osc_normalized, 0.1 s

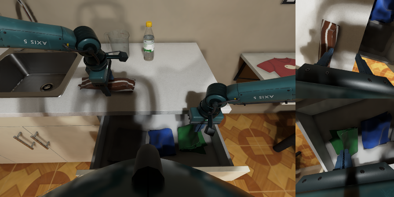R 409 -208 880, 2 2 -100, -1 100 2, 3. L 521 154 1022, 24 -5 -97, -97 1 -24, 70. Base. Head 0 48. Camera 108 0 1401, 67 0 -74, 0 -100 0

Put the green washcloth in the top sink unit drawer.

[-0.001, -0.030, -0.025, 0.014, 0.000, 0.001, 0.94, 0.000, 0.000, 0.000, 0.000, 0.000, 0.000, -0.26, 0.000, 0.000, 0.000, 0.000, 0.000]
